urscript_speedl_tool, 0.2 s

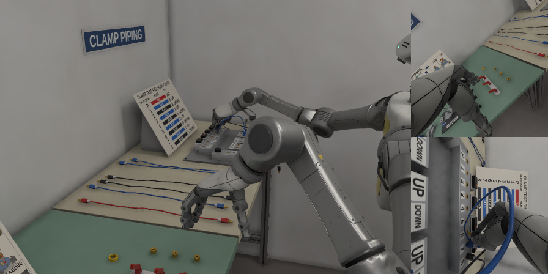R 53 529 1755, -23 71 67, -95 0 -32, 0, tips 17 39 134, 18 63 135, 7 49 67, -12 46 60. L 24 417 678, 0 100 0, 89 0 -45, 104, tips 9 10 133, 25 -112 135, 7 -113 135, -11 -113 131. Base. Camera 1469, 0 32 95, 100 1 0

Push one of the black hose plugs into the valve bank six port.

speedl(in_tool([0.006, 0.006, 0.014, 0.01, -0.02, 0.01]), a=5) # right
rq_move(255) # right
set_thumb([0.000, 0.000, 0.000]) # right
set_index([0.000, 0.000, 0.000]) # right
set_middle([0.000, 0.000, 0.000]) # right
set_ring([0.000, 0.000, 0.000]) # right
speedl(in_tool([0.000, 0.000, 0.000, 0.00, 0.00, 0.00]), a=5) # left
rq_move(0) # left
set_thumb([0.000, 0.000, 0.000]) # left
set_index([0.000, 0.000, 0.000]) # left
set_middle([0.000, 0.000, 0.000]) # left
set_ring([0.000, 0.000, 0.000]) # left
set_base([0.000, 0.000, 0.00])
